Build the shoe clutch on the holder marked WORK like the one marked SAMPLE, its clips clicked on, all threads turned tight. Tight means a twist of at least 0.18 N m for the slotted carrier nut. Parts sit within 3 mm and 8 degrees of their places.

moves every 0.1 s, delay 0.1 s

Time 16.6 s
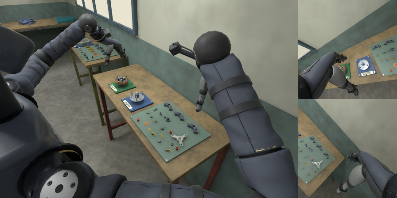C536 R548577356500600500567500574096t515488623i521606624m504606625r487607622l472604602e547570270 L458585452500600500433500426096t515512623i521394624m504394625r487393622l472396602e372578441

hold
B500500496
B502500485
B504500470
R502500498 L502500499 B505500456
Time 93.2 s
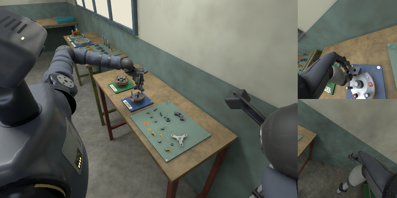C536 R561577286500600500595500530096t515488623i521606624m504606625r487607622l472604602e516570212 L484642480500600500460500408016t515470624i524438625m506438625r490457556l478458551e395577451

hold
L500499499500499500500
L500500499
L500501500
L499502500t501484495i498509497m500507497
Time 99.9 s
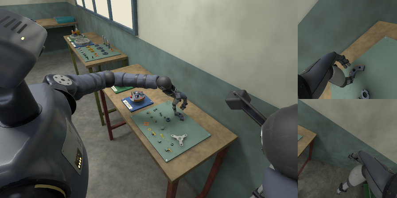C536 R561578286500600500595500530096t515488623i521606624m504606625r487607622l472604602e516570212 L544653433500600500411500454033t515477625i524430625m507429626r490460566l479460559e444609445

hold
hold
L499500501
hold
hold
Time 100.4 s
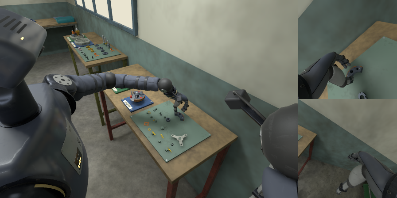C536 R561578286500600500595500530096t515488623i521606624m504606625r487607622l472604602e516570212 L546654432500600500411500455033t515477625i524430625m507429626r490460566l479460559e446611444

hold
L503505500
L506509499
L506511499
L504510499
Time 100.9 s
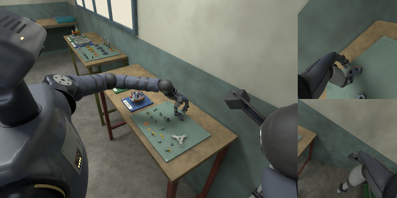C536 R561577286500600500595500530096t515488623i521606624m504606625r487607622l472604602e516570212 L547656432500600500411500455033t515477625i524430625m507429626r490460566l479460559e447611443

L502509500
L501507500
L500505500
L500504500
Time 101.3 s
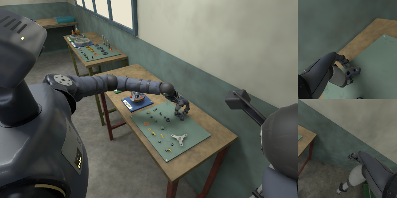C536 R561577286500600500595500530096t515488623i521606624m504606625r487607622l472604602e516570212 L548661432500600500411500455033t515477625i524430625m507429626r490460566l479460559e447613442

hold
hold
Lt500495500i500504500m500505500
Lt500494500i500505500
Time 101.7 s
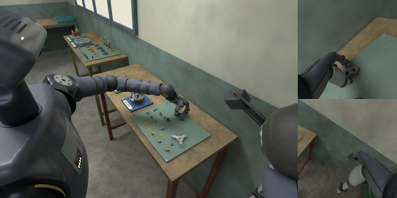C536 R561578286500600500595500530096t515488623i521606624m504606625r487607622l472604602e516570212 L548662432500600500411500455031t515477625i524430625m507430626r490460566l479460559e447614442

Lt500494500i500505500m500506500
Lt500494500i500505500m500506500
Lt500495500i500505500m500506500
Lt500500499i500505500m500506500
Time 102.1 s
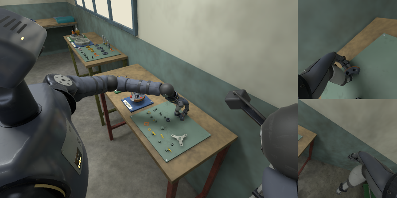C536 R561578286500600500595500530096t515488623i521606624m504606625r487607622l472604602e516570212 L548662432500600500411500455020t515471625i524436625m507436626r490460566l479460559e447614442

Lt500497499i500501500m500502499
Lt501490497i499503499m499504498r500500499
Lt502481495i499505498m499505497r500500497l500500497
Lt502479493i499507497m499508496
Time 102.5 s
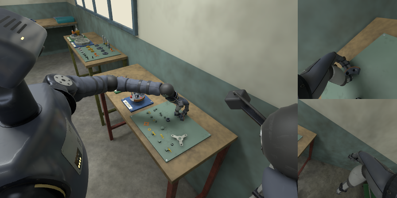C536 R561578286500600500595500530096t515488623i521606624m504606625r487607622l472604602e516570212 L548662432500600500411500455018t515471625i524437626m506438626r490460565l479460559e447614442

Lt501481494i499508497r500500497
L500498500m500509496r500500497l501499498
L500495500l501499498
L500492500r500500497l501499498e501494502
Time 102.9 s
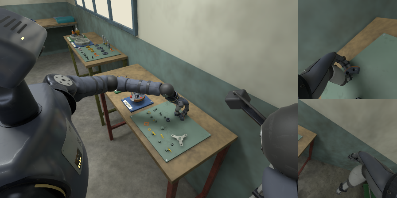C536 R561578286500600500595500530096t515488623i521606624m504606625r487607622l472604602e516570212 L548661432500600500411500455017t515469624i524437625m506438625r490460561l479460555e447613442

L500490500r500500497l500500498
L500489500
L499490499r500499497l500500498
L500493499
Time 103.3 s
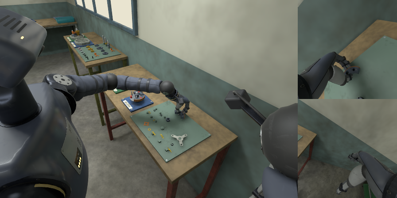C536 R561578286500600500595500530096t515488623i521606624m504606625r487607622l472604602e516570212 L548658432500600500411500455017t515469624i524437625m506438625r490460559l479460553e448612443

L500496500
Lr499499499l500499499
L500498500
hold
Lr500498499
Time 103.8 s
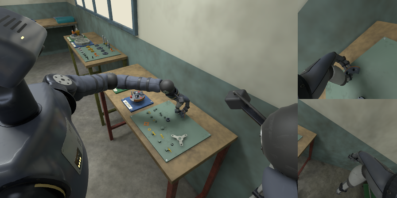C536 R561578286500600500595500530096t515488623i521606624m504606625r487607622l472604602e516570212 L548656432500600500411500455017t515469624i524437625m506438625r490458556l478458551e448611443

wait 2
L498487501500494500500
L493476503500487500500
L482476508500479500500
L470483514500472501500
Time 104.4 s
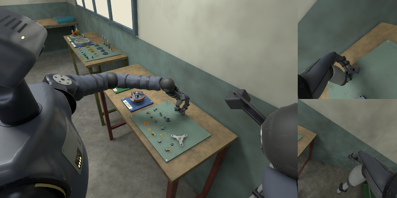C536 R561578286500600500595500530096t515488623i521606624m504606625r487607622l472604602e516570212 L547651433501600500416500446017t515469624i524437625m506438625r490457556l478458551e448610443

L464487518500467501500
L463490519500465500500e491496505
L465493518500465500500e495497503
L466493517500465501500e496499502
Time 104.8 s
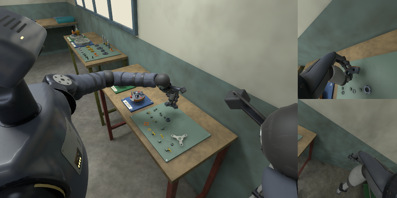C536 R561578286500600500595500530096t515488623i521606624m504606625r487607622l472604602e516570212 L533645440501600500449500414017t515469624i524437625m506438625r490457556l478458551e444608446

L467493516500465501500e499500500
L468492515500465501500e499496502
L470493514500467501500e499474509
L472494514500468501500e497454514
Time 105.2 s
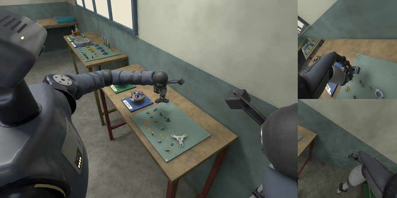C536 R561578286500600500595500530096t515488623i521606624m504606625r487607622l472604602e516570212 L517642447501600500505500400017t515469624i524437625m506438625r490457556l478458551e442604448

L471493516500467501500e497448512
L468493516499465501500e496455508
L467494516499465500500e492462506
Re500500500 L467495517500465500500e490469504
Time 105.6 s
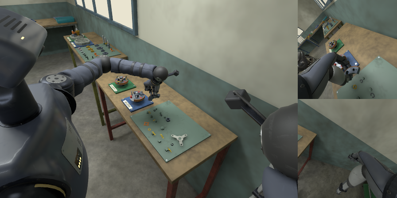C536 R561578286500600500595500530096t515488623i521606624m504606625r487607622l472604602e516570212 L506639453500600500547500412017t515469624i524437625m506438625r490457556l478458551e440588451

Re500500500 L466495518500464501500e488475503
Re500500500 L465496517499465501500e485481503
L464497518499465500500e481486503
L463498518500466500500e478490503
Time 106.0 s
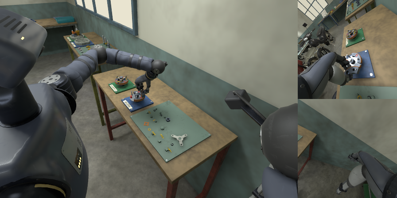C536 R561578286500600500595500530096t515488623i521606624m504606625r487607622l472604602e516570212 L491638460500600500585500448017t515469624i524437625m506438625r490457556l478458551e435577453

L471499514500475500500e483494502
L484500508500487501500
L492500504500493501500
L494500503500495500500
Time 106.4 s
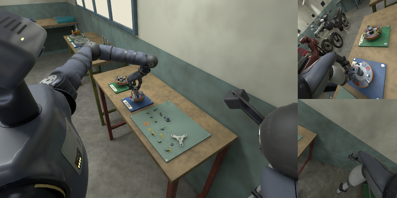C536 R560577286500600500595500530096t515488623i521606624m504606625r487607622l472604602e516571212 L479638466500600500598500483017t515469624i524437625m506438625r490457556l478458551e428574454

L493500503500495500500
L492500503500495500500
L495501501499496500500t500483495i498509497e501488499
L497502500499496500500e507471496
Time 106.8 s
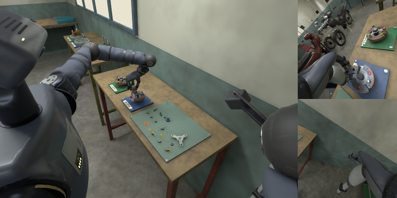C536 R561577286500600500595500530096t515488623i521606624m504606625r487607622l472604602e516571212 L476638468500600500600500491017t515469624i524437625m506438625r490457556l478458551e425575454

L494499504500495500500e507464494
L489501507501495500500e501477496
L487509507500496500500e497496500
L490512505e497503501
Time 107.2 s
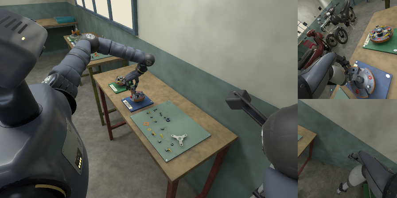C536 R561578286500600500595500530096t515488623i521606624m504606625r487607622l472604602e516570212 L472639469500600500600500498017t514470624i523438625m506438625r490457556l478458551e427563452

L496508503e500501500
Le501501500
hold
hold
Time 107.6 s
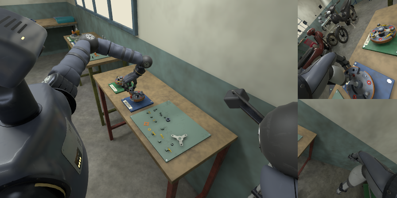C536 R561578286500600500595500530096t515488623i521606624m504606625r487607622l472604602e516570212 L471642471500600499600500499017t514470624i523438625m506438625r490457556l478458551e426564453

hold
hold
hold
hold
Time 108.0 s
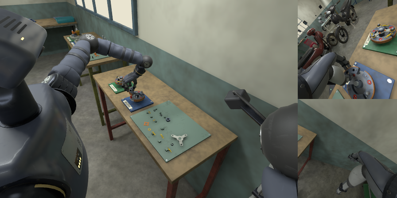C536 R561577286500600500595500530096t515488623i521606624m504606625r487607622l472604602e516570212 L471642471500600499600500499017t514470624i523438625m506438625r490457556l478458551e426564453

L500499499
hold
hold
hold
hold
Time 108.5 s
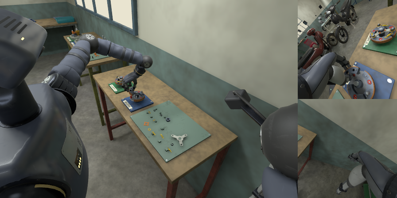C536 R561577286500600500595500530096t515488623i521606624m504606625r487607622l472604602e516570212 L471642471500600499600500499017t514470624i523438625m506438625r490457556l478458551e426564453

hold
L500501500
L500503500500499500500
Lt502482495i499508498
hold
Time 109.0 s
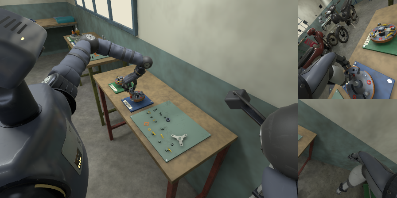C536 R561577286500600500595500530096t515488623i521606624m504606625r487607622l472604602e516570212 L471643471500600499600500500017t514470624i523438625m506438625r490457556l478458551e427564453

hold
hold
L500497500500502500500
L499496500500503500500e496502501
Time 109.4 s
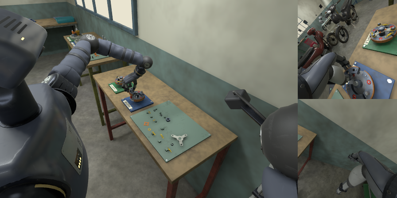C536 R561578286500600500595500530096t515488623i521606624m504606625r487607622l472604602e516570212 L471643471500600499600500499017t515469625i524438625m506438625r490457556l478458551e427564453

L499495500500503500500e495506502
L499495500
L499497499500501500500
hold
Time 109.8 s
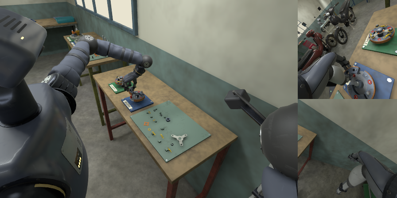C536 R561577286500600500595500530096t515488623i521606624m504606625r487607622l472604602e516570212 L470641471500600499600500496017t515469625i524438625m506438625r490457556l478458551e425566453

L500499500
hold
hold
L502499499500501500500 B500500501
R500500501 L503499498 B500500504
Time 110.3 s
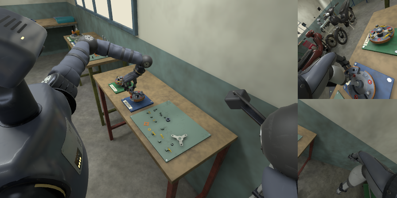C536 R561577286500600500595500531096t515488623i521606624m504606625r487607622l472604602e516570212 L471641471500600499600500495017t515469625i524438625m506438625r490457556l478458551e425565453

R501500504500499500500 L503499498 B500500507
R501500506 L504500499 B500500510
R501500507500499500500 L506500499500501500500 B500500513
R501500506500499500500 L509499497500502500500 B500500515
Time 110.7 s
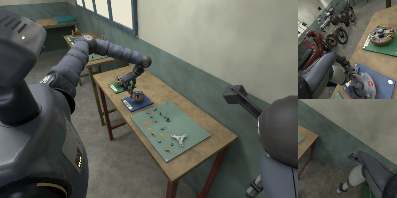C536 R562578292500600500594500534096t515488623i521606624m504606625r487607622l472604602e520570217 L468641471500600499600500497017t515469625i524438625m506438625r490457556l478458551e423565453

R500500505500498500500 L512499495500503500500 B500500517
R500500504 L515499494500503500500 B500500518
R500500504 L517499494500503499500 B500500520
R500500504 L519499494500503499500 B500500521
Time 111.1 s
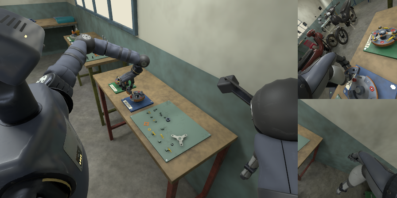C536 R563578302500600500591500541096t515488623i521606624m504606625r487607622l472604602e526570224 L466641472500600499600500498017t515469625i524438625m506438625r490457556l478458551e422564452

R500499503500499500500 L520499494500504500500 B500500522
R500499502 L522499493500504500500 B500500523
R500500501 L523499492500504500500 B500500523
R500500501 L523499492500504500500 B500500523
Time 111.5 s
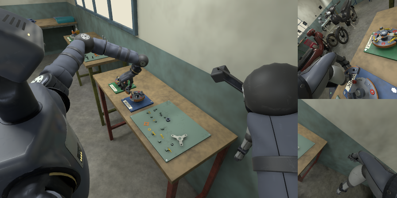C536 R563577312500600500588500547096t515488623i521606624m504606625r487607622l472604602e531570230 L465641472500600499600500499017t515469625i524438625m506438625r490457556l478458551e421563452

R500500500 L524499493500504500500 B500500522
R500500499 L524499493500505499500 B500500522
R500500498 L523499493500505499500 B500500520
R500500497 L522499492500504500500 B500500519
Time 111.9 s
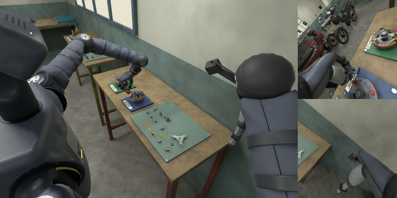C536 R563578322500600500585500553096t515488623i521606624m504606625r487607622l472604602e537570238 L464641473500600499600500499017t515469625i524438625m506438625r490457556l478458551e421563450

R500500496500501500500 L521499492500504500500e522498495 B500500517
R500500496 L520499493500504500500e520498495 B500500515
R500499495 L518499495500503500500e517498495 B500500512
R500499495500501500500 L516499495500503500500 B500500510
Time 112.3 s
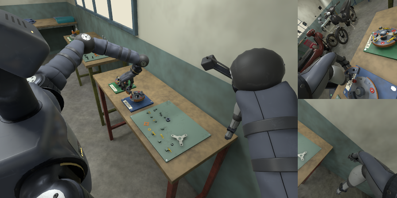C536 R562578328500600500583500556096t515488623i521606624m504606625r487607622l472604602e540570244 L466641472500600499600500498017t515469625i524438625m506438625r490457556l478458551e423562448

R500500494 L513499495 B500500508
R500500494500501500500 L510499496500502500500 B500500505
R500500494500501500500 L508499497
R501500494500501500500 L508499497500501499500
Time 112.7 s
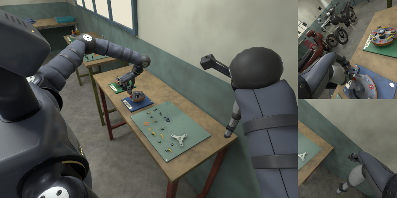C536 R562578328500600500582500557096t515488623i521606624m504606625r487607622l472604602e541570245 L468641472499600499600500497017t515469625i524438625m506438625r490457556l478458551e425562447

R501500494500501500500 L506499498500501499500
R500500496 L503499499500501500500
hold
hold
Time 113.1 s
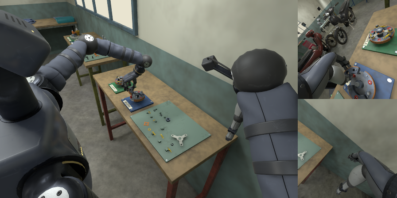C536 R563578326500600500583500556096t515488623i521606624m504606625r487607622l472604602e540570243 L470641471500600499600500496017t515469625i524438625m506438625r490457556l478458551e427563446

L501500499500498500500
L502501498500497500500
L502501498501497500500
L501501498501497500500
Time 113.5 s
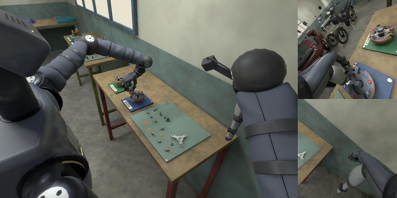C536 R563578326500600500583500556096t515488623i521606624m504606625r487607622l472604602e540570243 L471642470500600499600500499017t515469625i524438625m506438625r490457556l478458551e428563446

L501500499500498500500
L500500499
hold
hold
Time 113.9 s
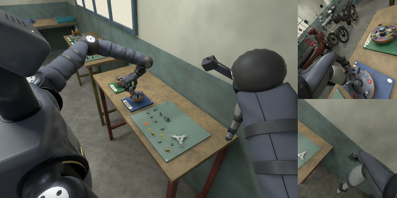C536 R563578326500600500583500556096t515488623i521606624m504606625r487607622l472604602e540570243 L471642470500600500600500501017t515469625i524438625m506438625r490457556l478458551e429564446

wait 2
L498499500501499500500
L497500500
L498501500
L500502500
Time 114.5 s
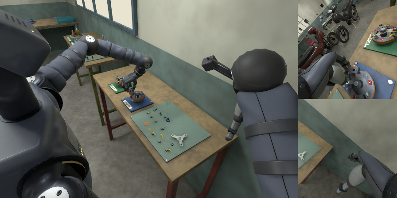C536 R563578326500600500583500556096t515488623i521606624m504606625r487607622l472604602e540570243 L470643470500600501600500502017t515469625i524438625m506438625r490457556l478458551e428564446

L500502500
L500502500
L500502500
L500501500
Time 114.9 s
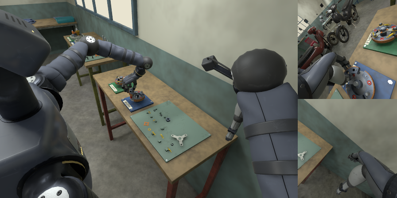C536 R563578326500600500583500556096t515488623i521606624m504606625r487607622l472604602e540570243 L471644470500600501600500502017t515469625i524438625m506438625r490457556l478458551e428564446

hold
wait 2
L500502500
L499503500
L500505500
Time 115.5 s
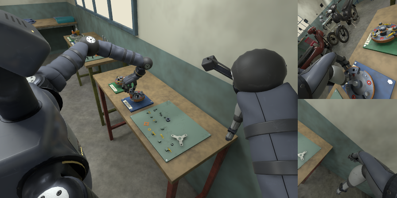C536 R563578326500600500583500556096t515488623i521606624m504606625r487607622l472604602e540570243 L471645470500600500600500502017t515469625i524438625m506438625r490457556l478458551e429565446

L500506500
L500506500500502500500
L499505500500503500500
L499504500
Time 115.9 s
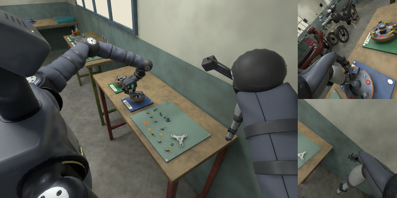C536 R563578326500600500583500556096t515488623i521606624m504606625r487607622l472604602e540570243 L471647470500600501600500500017t515469625i524438625m506438625r490457556l478458551e429566447

L499503500
L500501500500498500500
L501500499500495500500
L501500499500493500500
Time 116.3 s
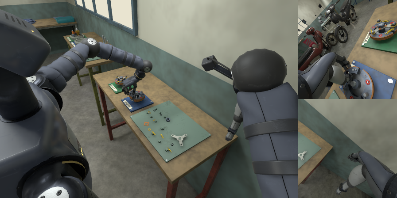C536 R563578326500600500583500556096t515488623i521606624m504606625r487607622l472604602e540570243 L470649470500600501600500501017t514469625i524438625m506438625r490457556l478458551e430567447

L501500500500493500500
L501500500t503482494i498509497m500508497
hold
L499500500500503499500
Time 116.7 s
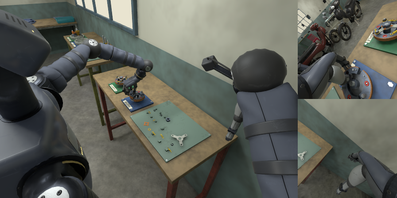C536 R563578326500600500583500556096t515488623i521606624m504606625r487607622l472604602e540570243 L471649470499600500600501509017t515469625i523438625m507438625r490457556l478458551e430568446

L499501500500505499500
L499501500500505500500
hold
L500500500500501500500
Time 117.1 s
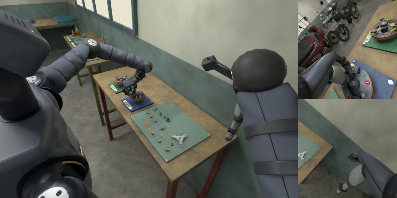C536 R563578326500600500583500556096t515488623i521606624m504606625r487607622l472604602e540570243 L471650470500600500600500503017t515469625i523438625m507438626r490457556l478458551e429568447

hold
hold
hold
L499501500
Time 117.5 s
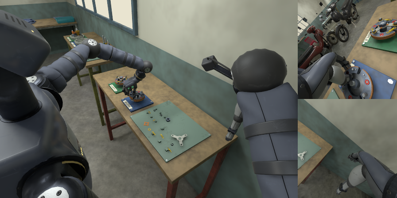C536 R563578326500600500583500556096t515488623i521606624m504606625r487607622l472604602e540570243 L471650470500600500600500502017t515469625i523438625m507438626r490457556l478458551e429568447

L499503500t501487496i499507498m499506498
Lt500495499i500502499m500502499
Lt500501500i500499500m500499500
Lt500502500i500498500m500498500
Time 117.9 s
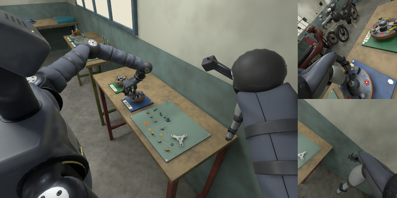C536 R563578326500600500583500556096t515488623i521606624m504606625r487607622l472604602e540570243 L470651470500600500600500502019t515470625i523437625m507437626r490457556l478458551e429568447

Lt501503500i500497500m500497500
hold
Li500499500
Lt500503500
hold
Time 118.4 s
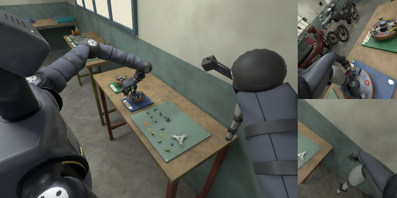C536 R562578326500600500583500556096t515488623i521606624m504606625r487607622l472604602e540570243 L470650470500600500600500502022t515471624i523434625m507434626r490457556l478458551e429568447

hold
Lt500504500
hold
Lt500505501
L501499500
L501495500
L501489500
L501482500e498488498
